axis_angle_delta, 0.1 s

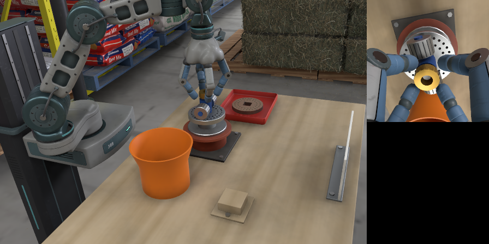R 488 49 173, 0 0 -100, 54 -84 0, 44, tips 0 -32 157, 32 0 157, 0 31 157, -31 0 157. Base. Camera 826 -833 605, -37 79 -48, 92 38 -8

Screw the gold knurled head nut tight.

position: 0.1 0.1 0.2; rotation: 0.00 0.00 1.00 30.5; gripper: 4.5; thumb: 0.0 -0.1 0.0; index: 0.0 0.0 0.0; middle: 0.0 0.0 0.0; ring: 0.0 0.0 0.0
base: 0.0 0.0 0.0
